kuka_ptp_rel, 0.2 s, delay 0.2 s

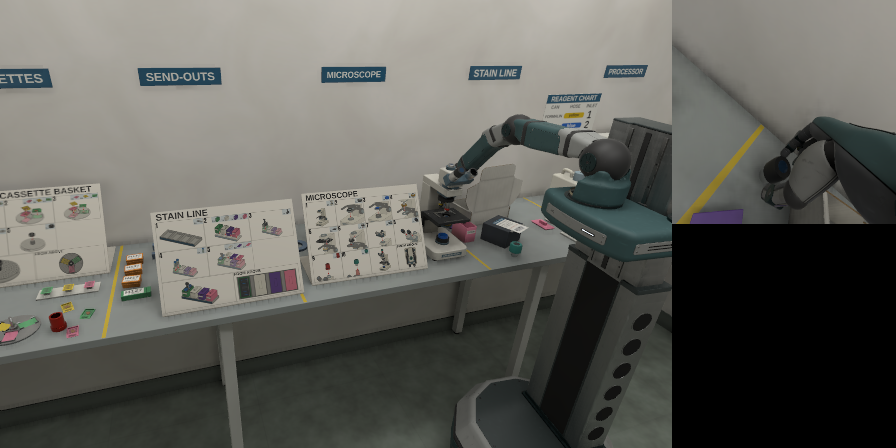R joints 86 84 53 7 0, 120 -725 42, 0 0 -100, 6 -100 0, 30, tips 15 16 124, 15 78 126, 6 43 74. Torso joints 756. Base. Camera 995 884 796, -22 -87 -43, -97 23 3

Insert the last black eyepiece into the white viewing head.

GRIP(18.1)
SET_thumb({thumb_x 0.0, thumb_y 1.9, thumb_z 0.1})
SET_index({index_x 0.1, index_y -4.5, index_z 0.0})
